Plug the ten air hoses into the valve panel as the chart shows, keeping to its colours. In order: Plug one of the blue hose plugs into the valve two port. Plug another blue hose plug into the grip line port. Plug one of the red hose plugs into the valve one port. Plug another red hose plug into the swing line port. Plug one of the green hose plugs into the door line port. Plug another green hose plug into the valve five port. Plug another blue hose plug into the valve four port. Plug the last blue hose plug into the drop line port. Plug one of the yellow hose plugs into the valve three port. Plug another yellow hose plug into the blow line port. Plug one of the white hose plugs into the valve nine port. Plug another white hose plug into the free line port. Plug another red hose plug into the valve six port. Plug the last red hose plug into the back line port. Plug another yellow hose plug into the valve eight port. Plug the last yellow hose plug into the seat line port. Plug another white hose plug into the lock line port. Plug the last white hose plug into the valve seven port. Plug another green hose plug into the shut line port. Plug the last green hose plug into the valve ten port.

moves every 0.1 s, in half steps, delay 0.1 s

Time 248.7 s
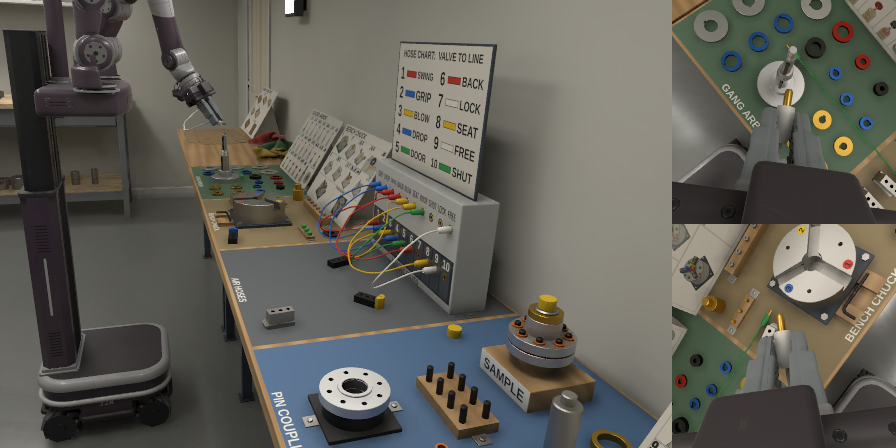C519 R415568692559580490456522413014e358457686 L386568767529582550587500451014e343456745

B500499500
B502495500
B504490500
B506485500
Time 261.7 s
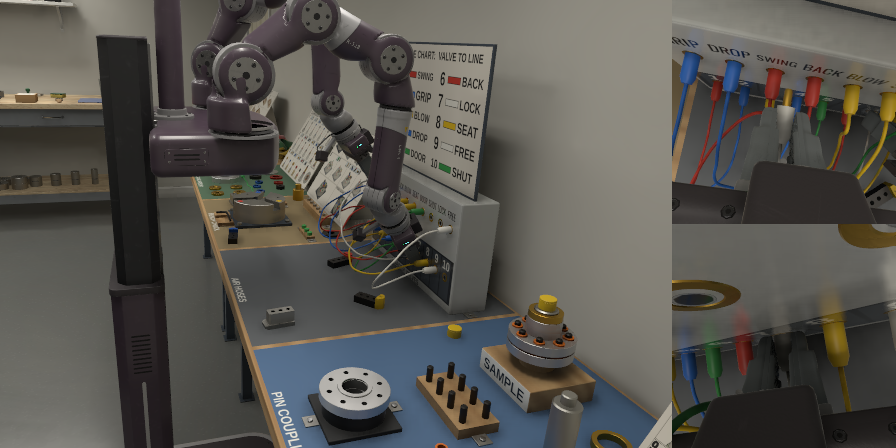C519 R558621553542574552530542414016e529509522 L535584587555581520533500406014e488470579

hold
hold
R498494498
R496488496
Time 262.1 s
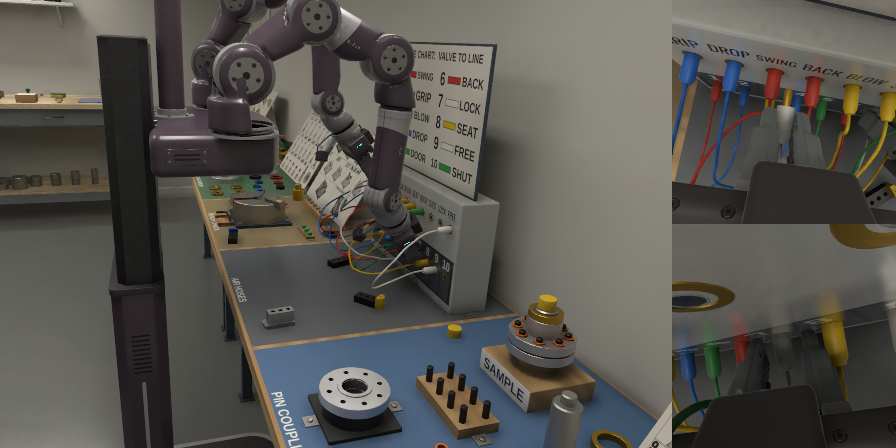C519 R558621553542575552530542414030e529509522 L535584587555581520533500406014e488470579

R495474487
R494454477
R493432467 L501498494
R488416459 L504498480
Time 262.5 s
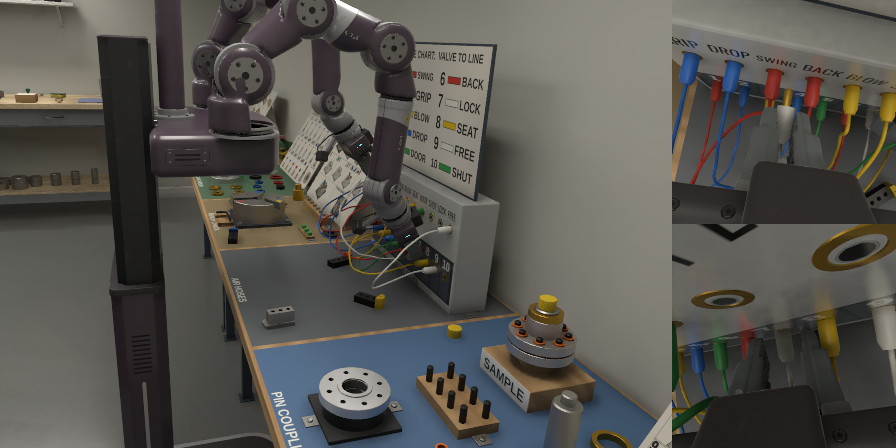C519 R557613548542575551530542414030e528500518 L536584587555581520533500406014e488470579

R485406452 L512500459
R485404450 L520502436500502502500
R489408447498500500500 L530502417
R494416439496500500500 L535504405498502502500
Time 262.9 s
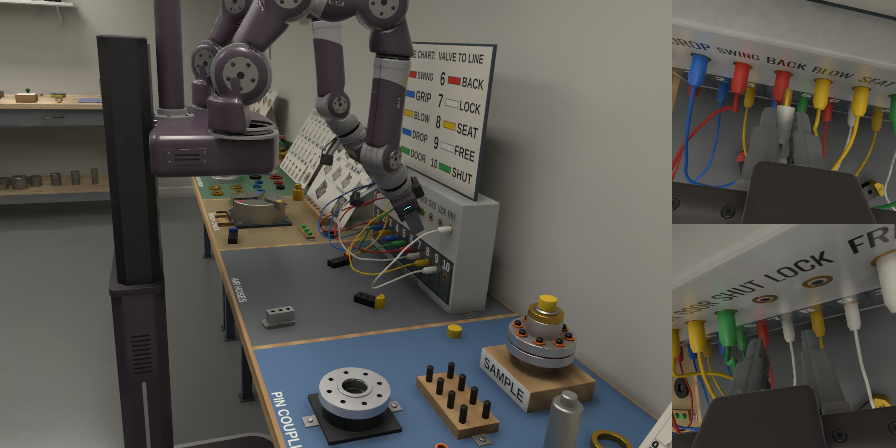C519 R554593538542575551529542414030e522481508 L540585574555581520533501406014e489471571

R503428430490500497500 L538504399498502502500
R514444417484500494500 L540504397498502504500
R525456406478498494500 L540504397
R532464399475498494500 L540502397498502502500
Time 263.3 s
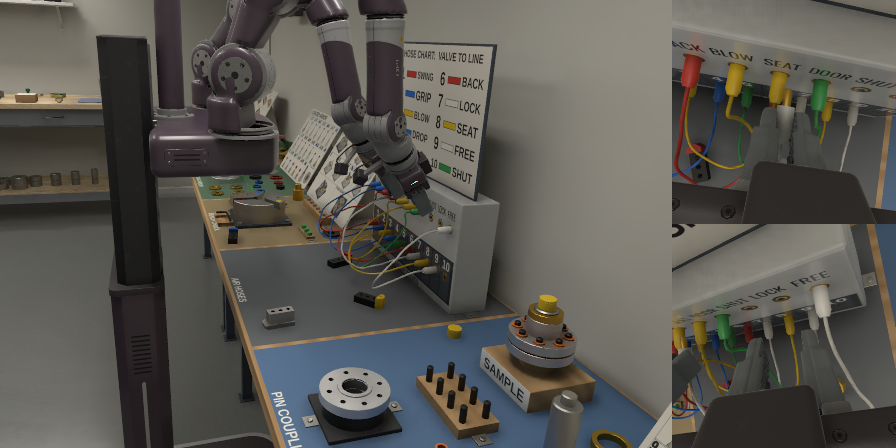C519 R557581520545578543531532410030e514468498 L548586552552583519533501405014e490477559

R534468397473500491500 L538504403498502502500
R534470395473500489500 L535510413
R534470399475500492500 L531518433498502500500
R532470403475502492500 L524526456
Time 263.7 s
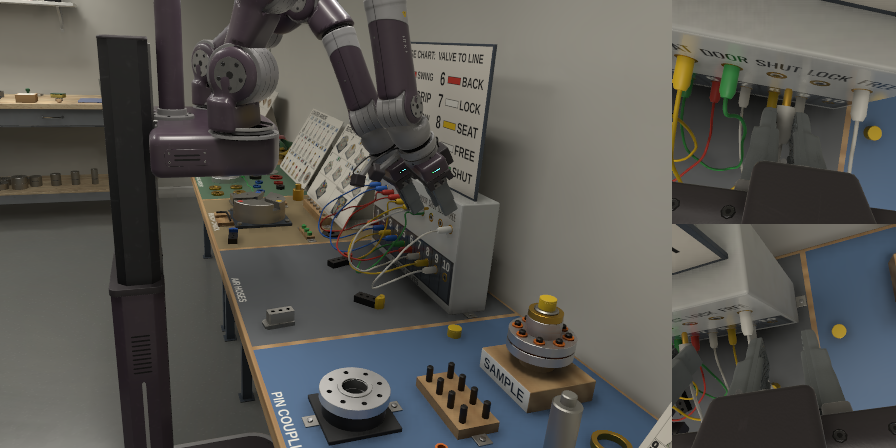C519 R565574498550582529533513407030e510463490 L555589533551584518532501405014e491486550

R526474418479502492500 L516528479
R518480441482500494500 L508520497
R509488467 L502510504
R501492486
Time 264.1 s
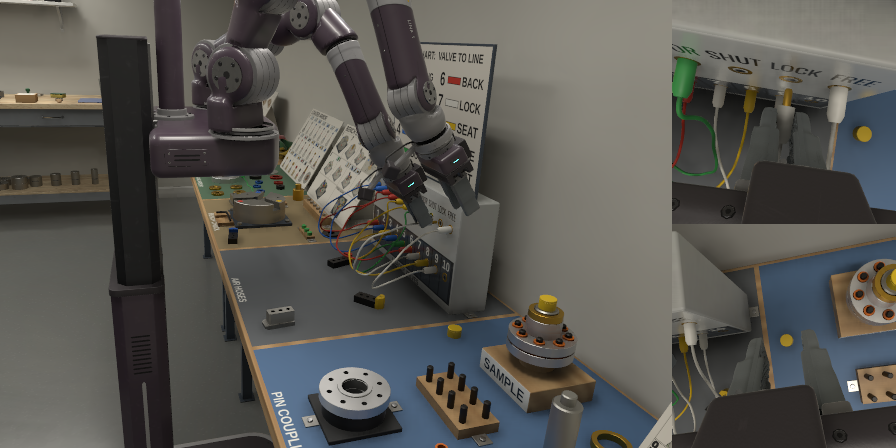C519 R569571485553583519533501406030e508461486 L558594530551584517531500405014e493491548

R498496498498502500500
L498498502
hold
hold
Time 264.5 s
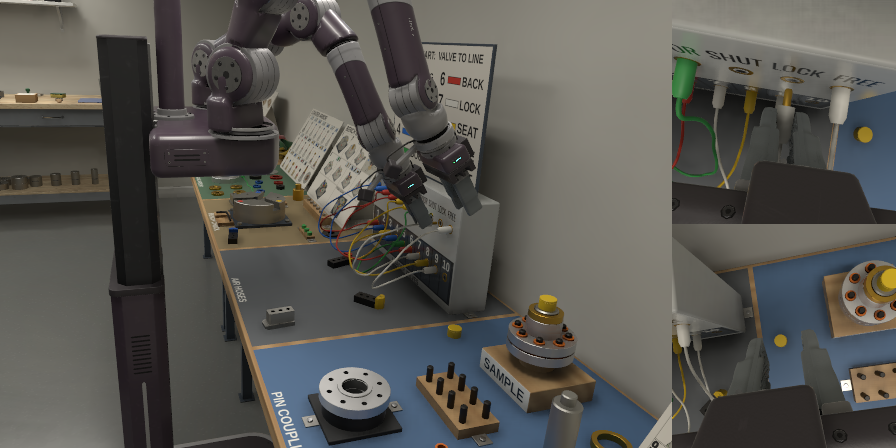C519 R569570484553583518532500405030e508461487 L558594531551584517531500405014e493492548

hold
hold
R496498504
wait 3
L500498502
L504498502498500500500
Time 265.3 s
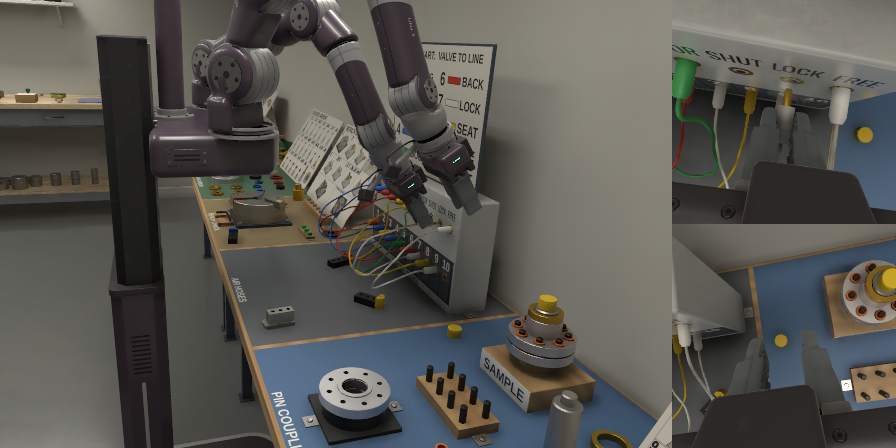C519 R569570485553583518532500405030e508461487 L558594531551584517531500405014e493492548

L506500503
L508500503
L508498505
L508496505
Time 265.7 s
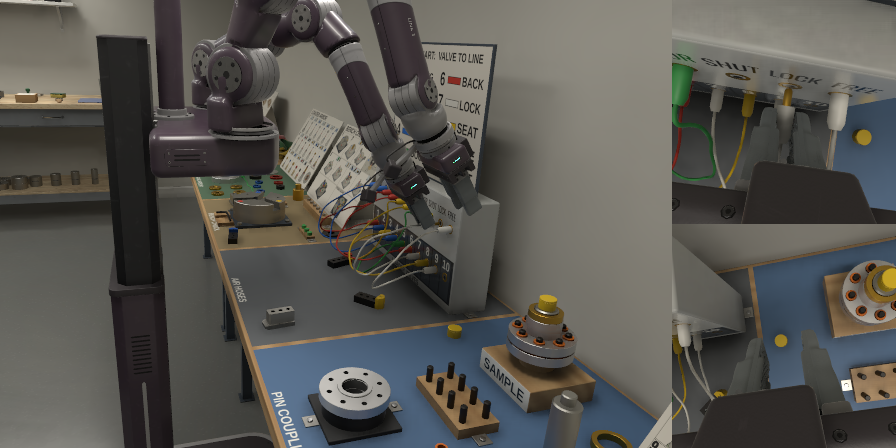C519 R569570485553583518532500405030e508461487 L560595531551584517531500405014e494492549

L508496505
L510498505
L511498507
L515496508
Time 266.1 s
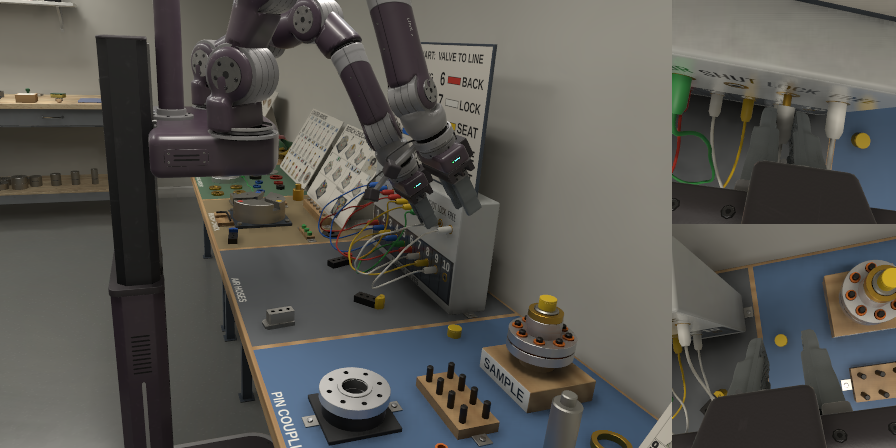C519 R569570484553583518532500405030e508461487 L562594531551584517531500405014e495493550

L513496507
L515496508
R500498504 L519496508
L521496510
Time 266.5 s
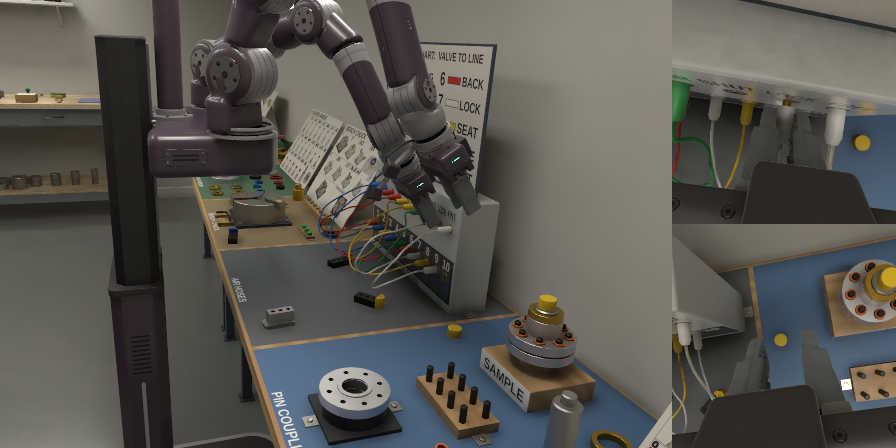C519 R568570484553583518532500405030e508461487 L563594532550585516531500405014e496494550

L521496510
L521496508
L519496508
L521496510
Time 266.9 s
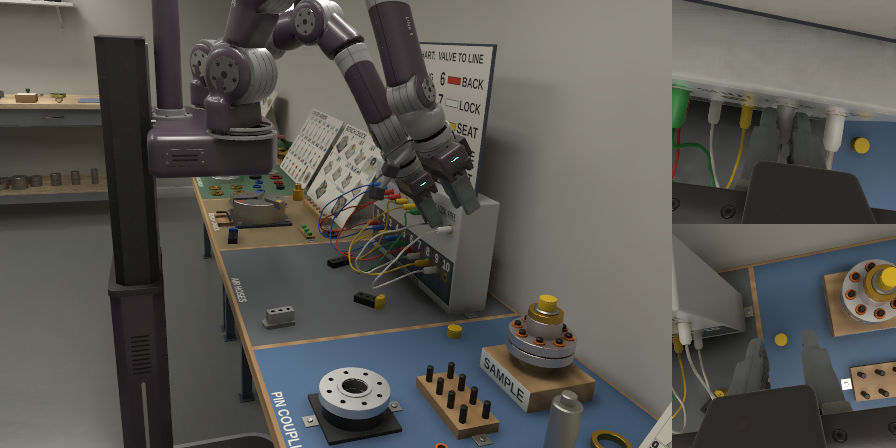C519 R568570484553583518532500405030e508461487 L564594532550585516531500405014e496494551

L525496510
L527494511
L527494511
L529494513
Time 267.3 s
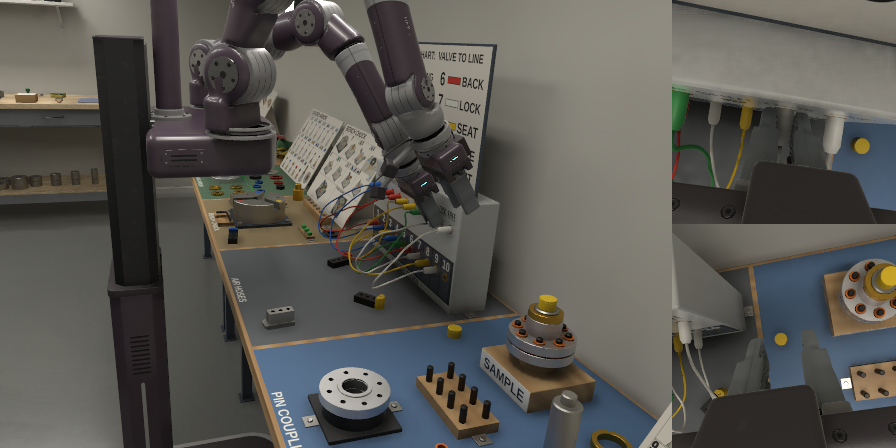C519 R568570484553583518532500405030e508461487 L564594532549585516531500405014e497494551

L506500505500500498500
hold
hold
hold
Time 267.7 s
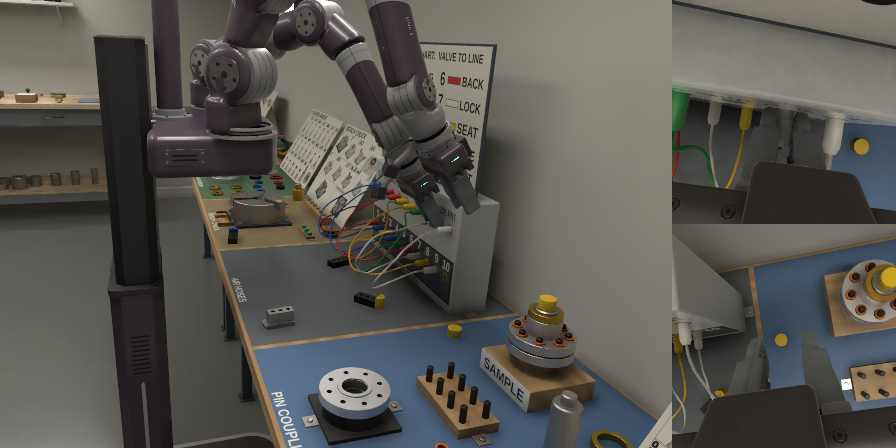C519 R569570485553583518533500405030e508461487 L564594532550585516532500405014e496494551

hold
hold
L502498504501500494500
L498498502
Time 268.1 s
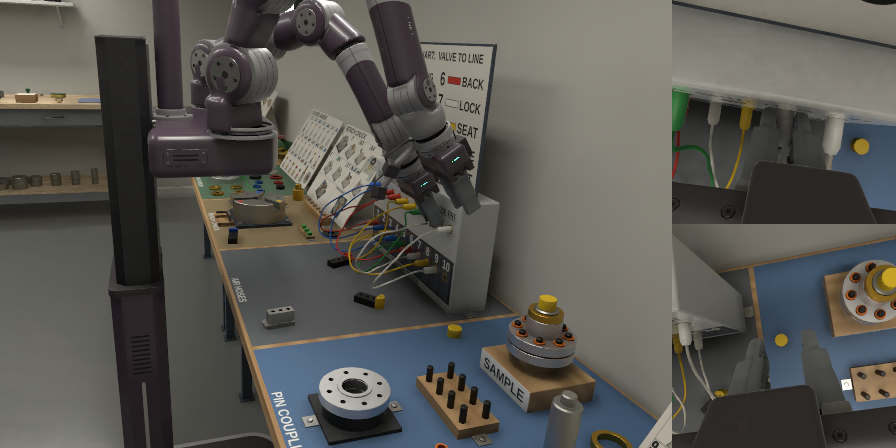C519 R569570485553583518532500405030e508461487 L564594532550585516531499405014e496494551

hold
L496496502
hold
hold
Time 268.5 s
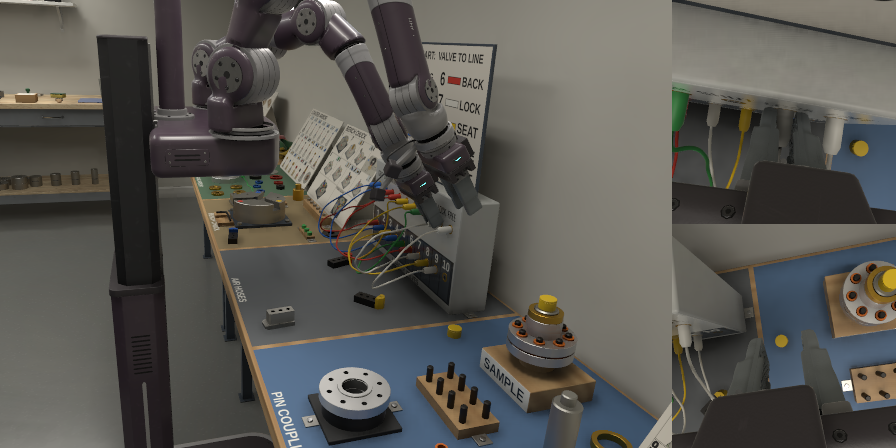C519 R569570485553583518532500405030e508461487 L564594532551584516531499405014e496494550

L496496502502500500516
hold
hold
L498498502
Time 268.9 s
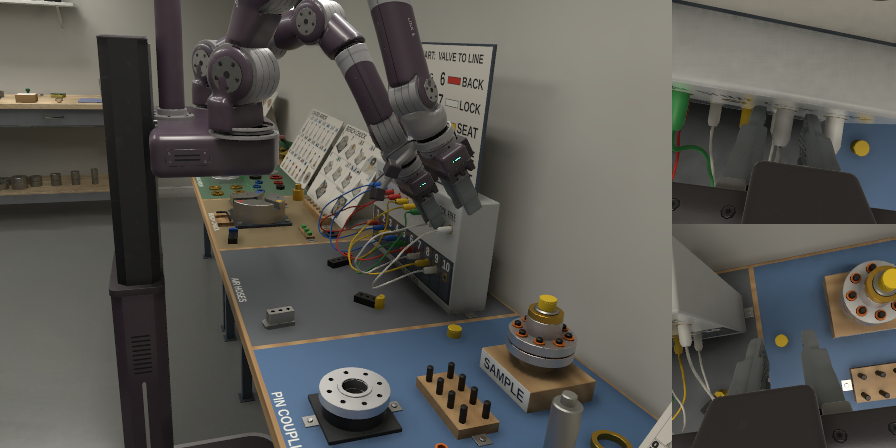C519 R569570485553583518532500405030e508461487 L564594532551584517531500405030e496494550

L496490502
L490476499
R494496503500502500500 L480456502500498498500
R489494509500504500500 L469438509500496498500
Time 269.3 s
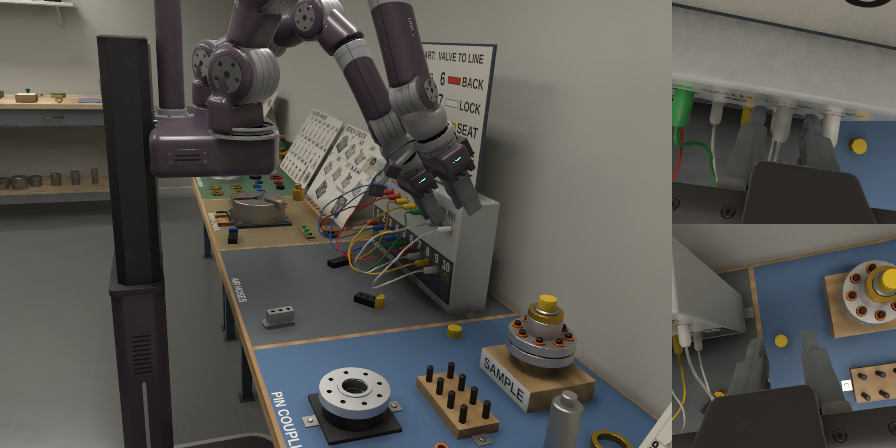C519 R569570485553583518532500405030e508461487 L563589532552584517532500405030e494489550

R480490520500508500500 L461430528500490500500
R469486533500514500500 L457438554500484500500
R460482544498520500500 L452452580500480500497
R453480552498524502500 L451460596500476500500
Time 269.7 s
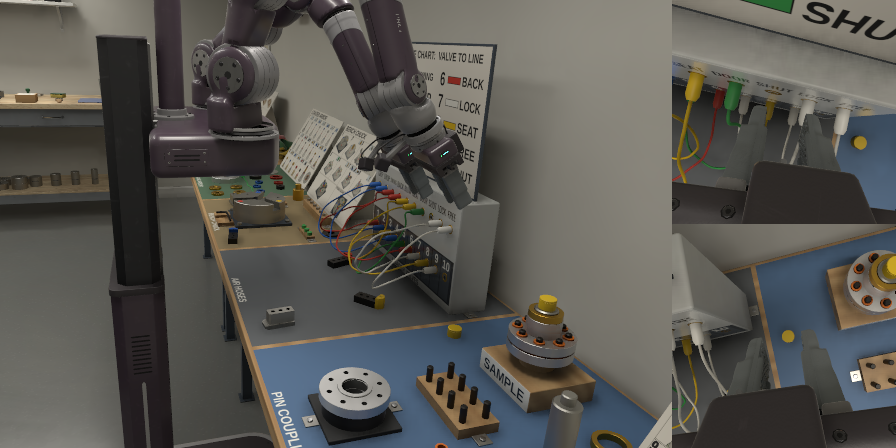C519 R564568491555583512522500403030e501458493 L555577542551584521541499409027e488475556

R448480555500526502500 L450466604502472500497
R448480555500526502500e433486548 L450468606502472500500
R453480552500524502500e432492540 L452468598502474500500e489476527
R457484548502522502500e447490529 L457472588502476502500
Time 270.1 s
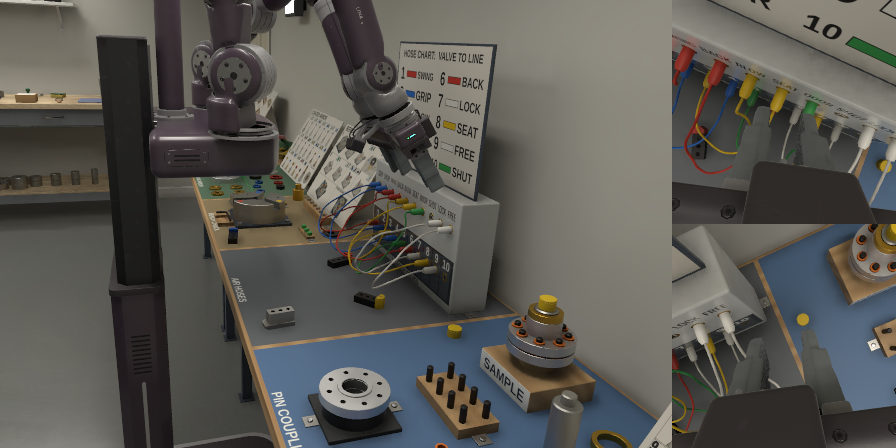C519 R554564502555583501503499400030e486456504 L545570563546583531557499418024e484464565

R461484546502520500500e478478524 L460474581502478502500e492478521
R457484548502520502500e503462528 L457474586500476500500e476470542
R453480552500524502500e507460533 L454470598500474500500e471468549
R453478554500526502500 L450468606502474500500
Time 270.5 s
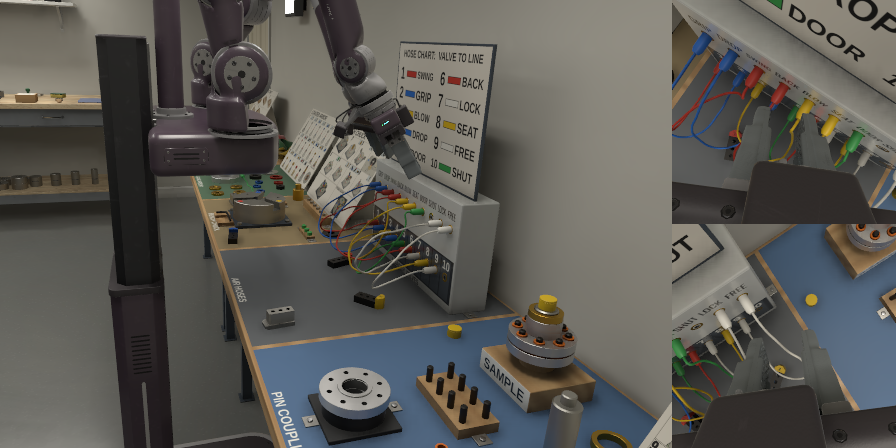C519 R545560512554584493488500401030e484449510 L537564581540583538570499428024e479457574

R450476555500526502500 L448466605502472500500
R448478555500526500500 L448466603502472500500
R451480553500526500500e475488530 L448466601502472500500
R453480552502526500500e468496521 L450468598502474500500
